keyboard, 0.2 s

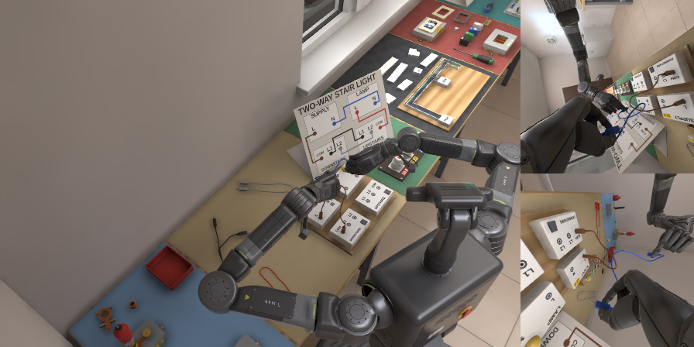R 274 1200 996, -59 66 47, -63 -3 -77, 1, tips 15 34 124, 16 55 125, 7 45 63, -10 43 56, -22 42 51. L 155 1087 840, -10 55 83, -99 -3 -10, 0, tips 16 -36 124, 16 -57 125, 6 -45 63, -10 -43 56, -22 -42 51. Base. Camera 1379, -2 78 63, 100 3 0

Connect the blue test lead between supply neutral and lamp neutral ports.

R> d30 f35 w32 i2 e7 j2 x1 L> d21 f44 w26 q1 x1
